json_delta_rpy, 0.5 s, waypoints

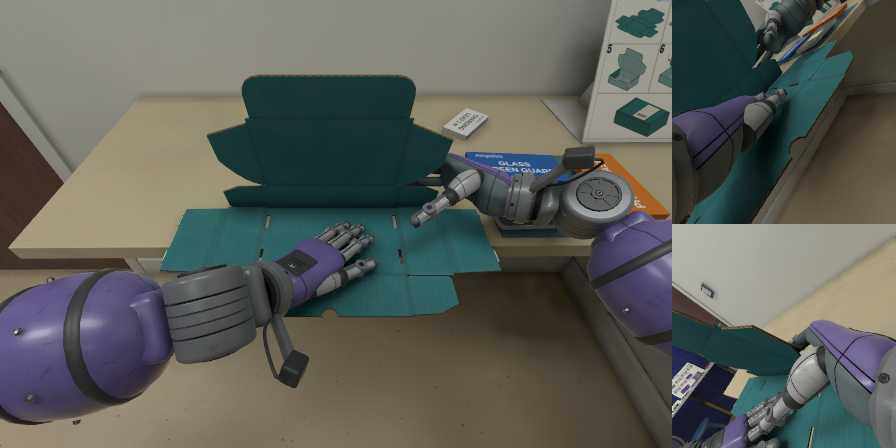R 550 -93 841, -21 96 -19, 98 20 -7, 96, tips 15 -12 123, 21 102 125, 4 107 126, -15 97 125. L 460 9 723, 22 -14 -97, -79 56 -26, 29, tips 55 -104 74, 26 -143 97, 4 -154 102, -18 -145 98. Base. Head 0 47. Camera 207 0 1142, 68 0 -73, 0 -100 0

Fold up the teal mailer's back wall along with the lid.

{"right": {"position": {"x": 41.7, "y": -85.7, "z": 9.0}, "rotation": {"roll": -2.4, "pitch": -0.1, "yaw": -0.2}, "thumb": {"thumb_x": -0.2, "thumb_y": 0.2, "thumb_z": 0.1}, "index": {"index_x": 0.1, "index_y": 4.4, "index_z": -1.7}, "middle": {"middle_x": -0.1, "middle_y": -0.2, "middle_z": 0.0}, "ring": {"ring_x": 2.8, "ring_y": 9.5, "ring_z": -3.1}}, "left": {"position": {"x": 9.6, "y": 3.7, "z": -14.1}, "rotation": {"roll": 2.5, "pitch": 4.4, "yaw": 0.5}, "grip": 0.15, "thumb": {"thumb_x": 0.1, "thumb_y": -0.4, "thumb_z": 0.1}, "index": {"index_x": 1.1, "index_y": 3.1, "index_z": 4.1}, "middle": {"middle_x": -1.1, "middle_y": 22.7, "middle_z": 18.7}, "ring": {"ring_x": -0.4, "ring_y": 1.4, "ring_z": 1.4}}, "base": {"forward": 0.1, "left": 0.0, "turn_left": 0.0}}
